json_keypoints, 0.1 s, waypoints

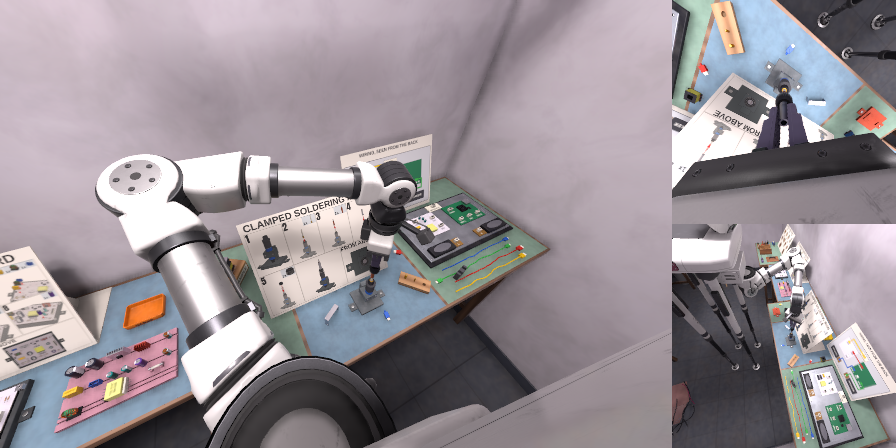R 529 -218 224, 0 1 -100, -83 56 0, 12. Base. Camera 247 -24 681, 67 -21 -71, -30 -95 0
{"arm": {"points": [528.8, -218.9, 344.0, 542.1, -227.3, 223.9, 515.8, -209.4, 224.0]}, "base": [0.0, 0.0, 0.000]}

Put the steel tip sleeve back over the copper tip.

{"arm": {"points": [528.7, -218.8, 339.7, 537.3, -224.0, 219.7, 520.9, -212.7, 219.7]}, "base": [-0.5, -0.3, 0.000]}
